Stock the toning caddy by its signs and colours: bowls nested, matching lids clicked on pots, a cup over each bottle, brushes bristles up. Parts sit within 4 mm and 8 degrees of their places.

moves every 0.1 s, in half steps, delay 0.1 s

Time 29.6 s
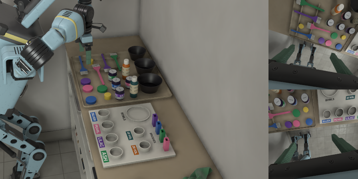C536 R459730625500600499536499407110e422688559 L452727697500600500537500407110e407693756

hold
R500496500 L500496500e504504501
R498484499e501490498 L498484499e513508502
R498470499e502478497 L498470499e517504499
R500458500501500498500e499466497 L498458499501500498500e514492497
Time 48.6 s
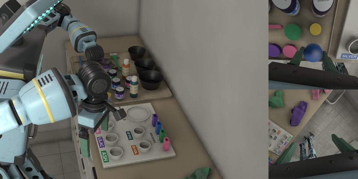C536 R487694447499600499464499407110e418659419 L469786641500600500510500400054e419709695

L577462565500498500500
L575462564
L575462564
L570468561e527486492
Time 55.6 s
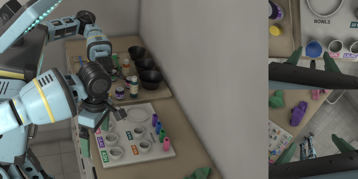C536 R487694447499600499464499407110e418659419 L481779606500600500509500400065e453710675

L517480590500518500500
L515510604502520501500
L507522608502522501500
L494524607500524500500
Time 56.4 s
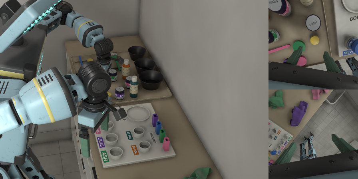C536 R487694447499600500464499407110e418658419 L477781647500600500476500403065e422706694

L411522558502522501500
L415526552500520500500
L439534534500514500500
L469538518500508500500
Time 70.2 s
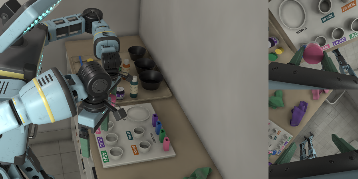C536 R487694447499600499464499407110e418658419 L489767589500600501459501409054e464701663

L490562465
L496550488
L500530500
hold
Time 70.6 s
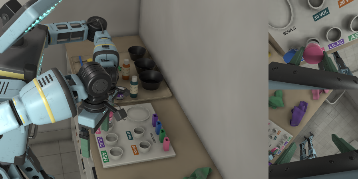C536 R487694447499600499464499407110e418659419 L487780582499600501459500409054e469708655

hold
hold
L502512501
L503524499
L501528498
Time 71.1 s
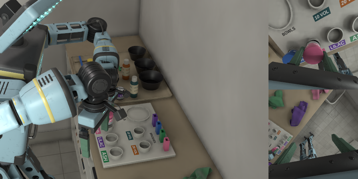C536 R487694447499600499464499407110e418659419 L487782582499600501460500409054e469709655

L500526500
L500524500
L500522500
L500512500
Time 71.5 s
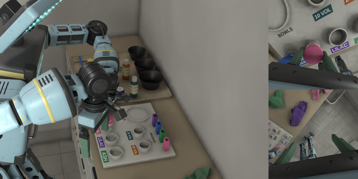C536 R487694447499600499464499407110e418659419 L487788582499600501459500409054e469713654

hold
L500502500
hold
L500500500
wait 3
L500500500500500500511
hold
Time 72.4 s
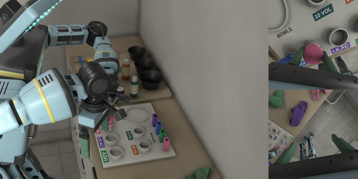C536 R487694447499600499464499407110e418659419 L487788582500600501459500409054e469713654

hold
hold
L500498500
L500480500
L500454500
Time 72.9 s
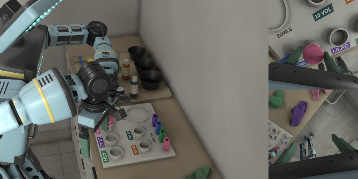C536 R487694447499600499464499407110e418659419 L487788582499600501459500409065e469713654

L501428510
L502414523
L503436553500496500500
L505476583500494500500e456478567
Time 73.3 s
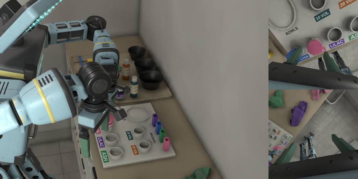C536 R487694447499600500464499407110e418659419 L488772586500600500460500409065e466705661

L507504601500494500500
L508512606500492500500
L507516605502492501500
L505518604502492501500
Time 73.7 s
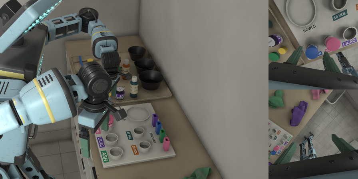C536 R487694447499600500464499407110e418659419 L489772604500600500464500407065e456704673

L496518603500492500500e429500556
L489518603500492500500e427498552
L478518601500492500500e422500549
L466520598500492500500
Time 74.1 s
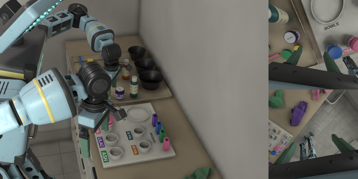C536 R487694447499600500464499407110e418659419 L488776627500600500470500405065e441705685

L454518594500494500500
L446518589500494500500
L439516582500492500500
L432516577502492501500
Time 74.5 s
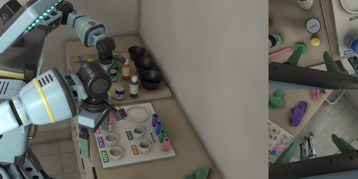C536 R487694447499600500464499407110e418659419 L479780648500600500475500403065e421706694

L429516575502492501500
L425516573500492500500
L424518572500494500500
L427520569500494500500
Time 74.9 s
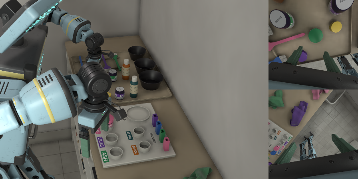C536 R487694447499600500464499407110e418659419 L463783664500600500481500402065e398705698

L447528551500494500500
L471536529
L491528511
L498512503
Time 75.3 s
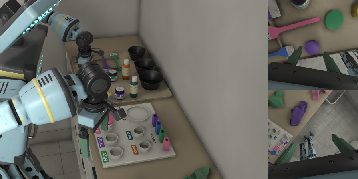C536 R487694447499600500464499407110e418659419 L451790675500600500484500401065e385704697

hold
hold
L500516500
L501534498
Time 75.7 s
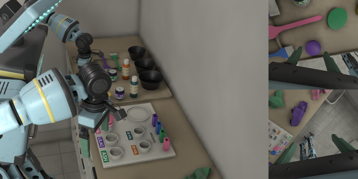C536 R487694447499600499464499407110e418659419 L451791676500600500484500401065e385704697

L500540500
L500536500
L500524500
L500512500
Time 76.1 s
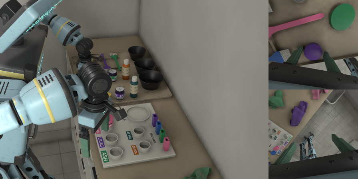C536 R487694447499600499464499407110e418659419 L451798676500600500484500401065e389705698

hold
L500502500500500500460
L500502500500500500460
L500502500501500498460
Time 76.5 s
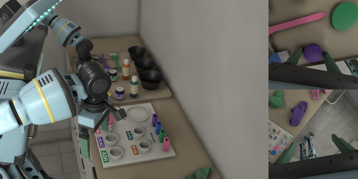C536 R487694447499600499464499407110e418659419 L451800675500600500484500401064e389705698

L500502500501500498460
L500502500500500500490
L502502501500500500490
L502502501500500500490
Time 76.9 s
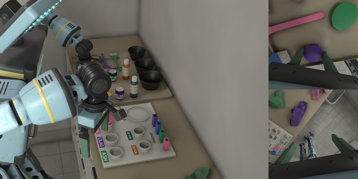C536 R487694447499600499464499407110e418659419 L451800675500600500484500401054e389705698

hold
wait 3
L503474499
L512450493
L539440478
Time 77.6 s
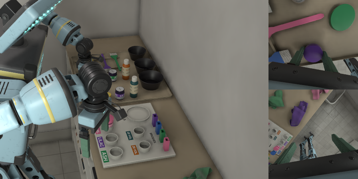C536 R487694447499600499464499407110e418659419 L452796675500600500484500401054e389705698

L563444463
L581452453
L587460452
L587462452e595498491
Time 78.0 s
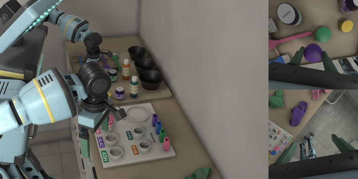C536 R487694447499600499464499407110e418659419 L466785667500600500484500401054e397705698

L586462449
L585462451
L585466448
L586462449
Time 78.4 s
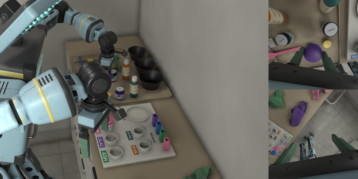C536 R487694447499600499464499407110e418658419 L485777656500600500484500401054e418705695

L583466452e585486466
L558494467
L535518480
L514518493
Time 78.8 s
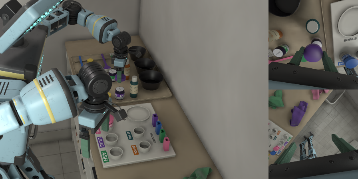C536 R487694447499600499464499407110e419659419 L500773648500600500484500401054e435703688

hold
hold
hold
L494522494
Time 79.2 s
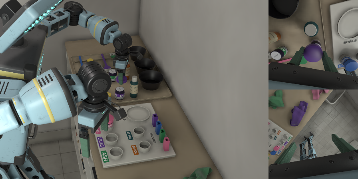C536 R487694447499600499464499407110e418659419 L501775647500600500484500401054e437704687

L491542489
L489548488
L492542490
L496534495
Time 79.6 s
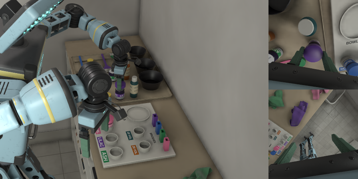C536 R487694447499600499464499407110e418659419 L499783645500600500484500401054e438706687

L498524499
L500512500
hold
L500500500
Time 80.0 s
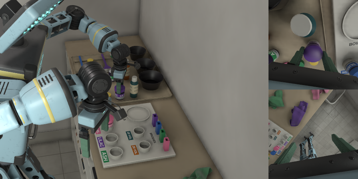C536 R487694447499600499464499407110e418659419 L499787645500600500484500401054e438709686

L500500500
L500502500
L500510500
L500518500
L500520500
L500524500
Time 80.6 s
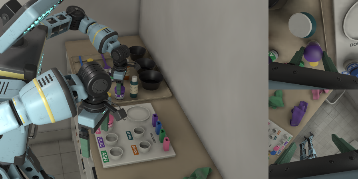C536 R487694447499600499464499407110e418659419 L499789645500600500484500401054e439709686

L500526500
L499526502499500502500
L499524502
hold
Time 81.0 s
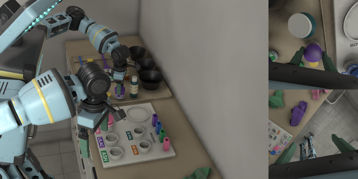C536 R486694447499600500464499407110e419659419 L499789645500600500484500401054e439709686

L499520502
L499496502
L499466502e495480504
L500422500
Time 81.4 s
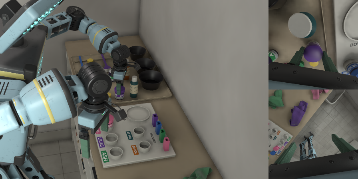C536 R487694447499600499464499407110e419659419 L499788645500600500484500401054e439710686

L498396492
L494404469
L496422445
L497456418
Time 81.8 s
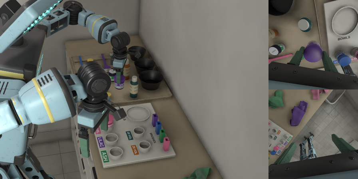C536 R487693447499600499464499407110e418659419 L498768640500600500484500401054e437703687

L494484400e553486463
L493496392e560490456
L493496392e562494450
L491500391500500500500e563498446
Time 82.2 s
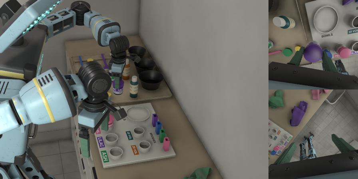C536 R487694447499600499464499407110e418658419 L497764619500600500484500401054e448699680

L492498389e561496437
L491498391e560498432
L493498392498500499500e556498427
L493500392
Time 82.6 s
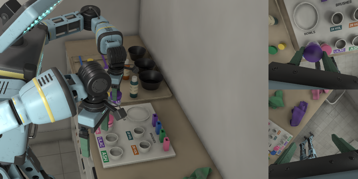C536 R487694447499600499464499407110e418659419 L495764592500600500484500401054e464699662

L493496392
L493498392
L492506396
L494534415e530516422
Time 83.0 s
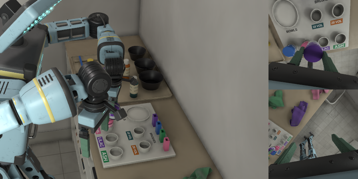C536 R487694447499600499464499407110e418658419 L494763572500600500484500401054e472699648

L495564439e520528441
L498570470499500497500
L501554491
L500530500
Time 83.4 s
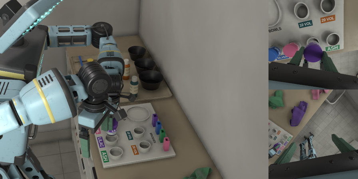C536 R487694447499600499464499407110e418659419 L493775560501600500484500401054e477705635

hold
hold
hold
L501514503
L501526503
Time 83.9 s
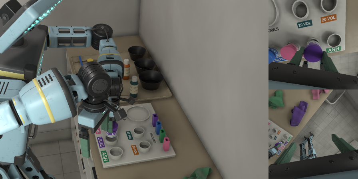C536 R487694447499600499464499407110e418659419 L493778560502600500484500401054e477707634

L501530503
L500524500
L500524500
L500522500
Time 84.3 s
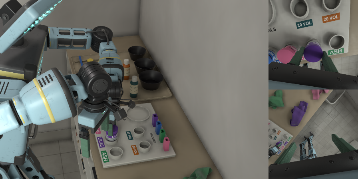C536 R487694447499600499464499407110e418659419 L493784561501600500484500401054e477710634

L500514500
hold
hold
L500500500
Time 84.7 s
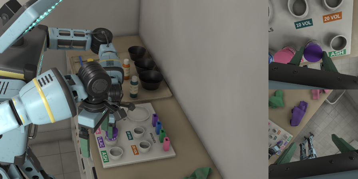C536 R487694447499600499464499407110e418659419 L493786561501600500484500401054e477712634

hold
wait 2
L500500500500500500511
hold
hold
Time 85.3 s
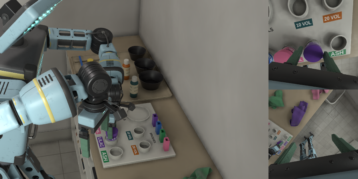C536 R487694447499600499464499407110e418659419 L493786561501600500484500401065e477712634

hold
L500498500
L501480503
L499456509500502500500
L492452541500506500500
L485466577500512500500
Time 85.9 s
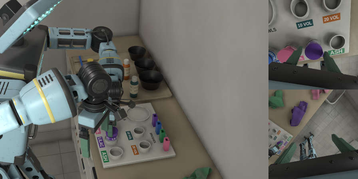C536 R487694447499600499464499407110e418659419 L493782562502600500484500401065e477710635

L481482600499514502500e465480592
L480494607501516503500e457484597
L481498608502516501500e450488594
L480500607502516501500e442492591
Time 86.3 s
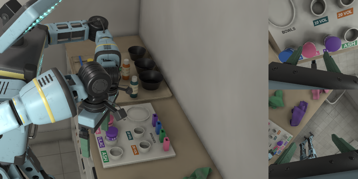C536 R487694447499600499464499407110e418659419 L490777581501600499474500403065e470705654

L481498608502516501500e432492587
L481498608502516501500e427492584
L481498608500516500500e422492578
L480500607502516501500
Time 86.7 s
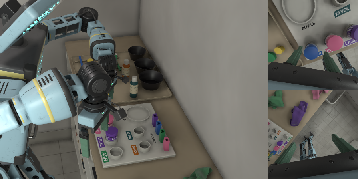C536 R487693447499600500464499407110e418659419 L485776604501600500462500407065e455703673

L482498606502516501500
L481500608502516501500
L480500607500516500500
L480498607500516500500
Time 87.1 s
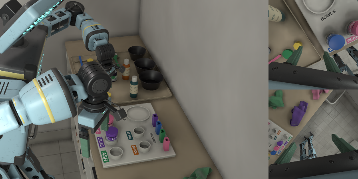C536 R487694447499600500464499407110e418659419 L481776628500600500451500413065e436703688

L482498606502516501500
L482502606502516501500
L485528588502514501500
L487560566502510501500
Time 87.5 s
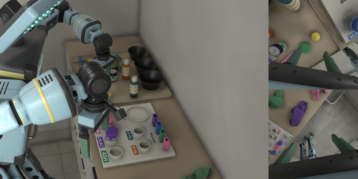C536 R487694447499600500464499407110e418659419 L477776651500600500441500419065e416704696

L494570537500506500500e494506501
L498562513
L502536501
hold
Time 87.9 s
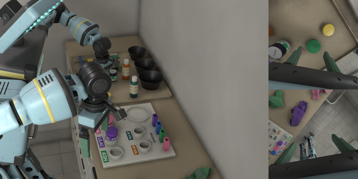C536 R487694447499600499464499407110e419659419 L475789660500600500437500422065e413706696

hold
L500500500
hold
L503514499
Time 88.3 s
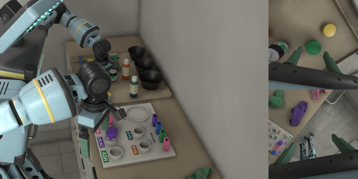C536 R487694447499600499464499407110e418659419 L475791660500600500437500422065e414706696

L501532498
L501542498502500501500
L501542498
L500528500
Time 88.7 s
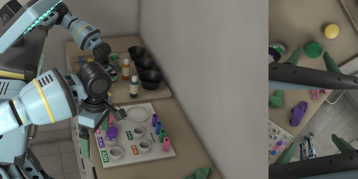C536 R487694447499600499464499407110e419659419 L475796660500600500437500422065e416707696

L500514500
hold
hold
hold
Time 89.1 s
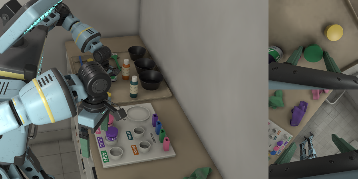C536 R487694447499600499464499407110e418659419 L475800660500600500437500422065e418708695

L500504500501500498460
L500504500501500498460
L502504501501500498460
L502504504501500498490
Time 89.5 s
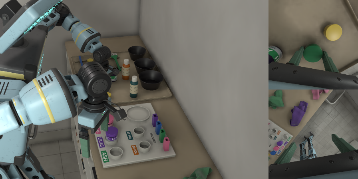C536 R487694447499600499464499407110e419659419 L475800659500600500437500422054e417708695

L502504504501500498490
L502504504501500498490
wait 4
L502480504
L504454505
L506428506500498500500
